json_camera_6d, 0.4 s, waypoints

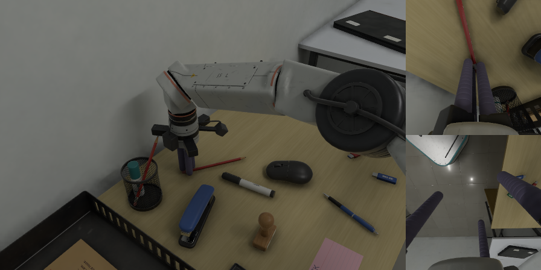R 586 15 544, 5 78 62, -100 9 -3, 116. L -38 84 867, 5 78 62, 29 58 -76, 12. Camera 614, -5 -78 -62
{"right": {"position": [0.586, 0.015, 0.544], "rotation": [0.080, 0.613, -0.786, -0.996, 0.087, -0.034], "gripper": 0.116}, "left": {"position": [-0.038, 0.084, 0.867], "rotation": [0.956, -0.215, 0.201, 0.290, 0.583, -0.759], "gripper": 0.012}}

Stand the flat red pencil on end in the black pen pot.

{"right": {"position": [0.586, 0.015, 0.544], "rotation": [0.080, 0.614, -0.785, -0.996, 0.086, -0.035], "gripper": 0.116}, "left": {"position": [-0.066, -0.020, 0.773], "rotation": [0.915, 0.102, 0.391, 0.246, 0.627, -0.739], "gripper": 0.010}}
